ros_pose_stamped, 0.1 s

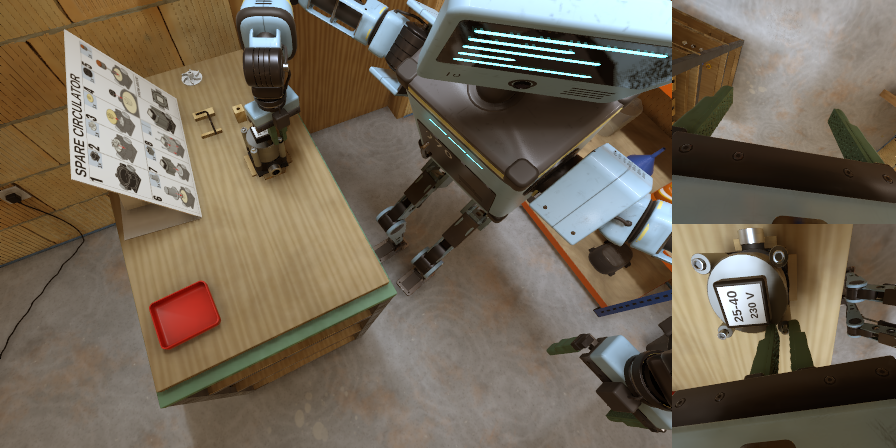R 420 -300 146, -1 0 -100, -100 2 1, 13. L 306 463 231, 0 0 -100, 0 100 0, 110. Base. Camera 646 215 838, -26 -32 -91, -81 59 3
right_pose: {position: {x: 0.4197, y: -0.3001, z: 0.1464}, orientation: {x: 0.698, y: -0.716, z: -0.004, w: 0.003}}
right_gripper: {position: 0.0128}
left_pose: {position: {x: 0.3065, y: 0.4632, z: 0.2315}, orientation: {x: 0.000, y: 1.000, z: 0.000, w: 0.001}}
left_gripper: {position: 0.1100}
base: {forward: 0.0000, left: 0.0000, turn_left: 0.000}

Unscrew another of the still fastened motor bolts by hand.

right_pose: {position: {x: 0.4203, y: -0.3013, z: 0.1454}, orientation: {x: 0.853, y: -0.522, z: -0.003, w: 0.003}}
right_gripper: {position: 0.0000}
left_pose: {position: {x: 0.3068, y: 0.4631, z: 0.2313}, orientation: {x: 0.000, y: 1.000, z: 0.000, w: 0.001}}
base: {forward: -0.0001, left: -0.0001, turn_left: 0.000}
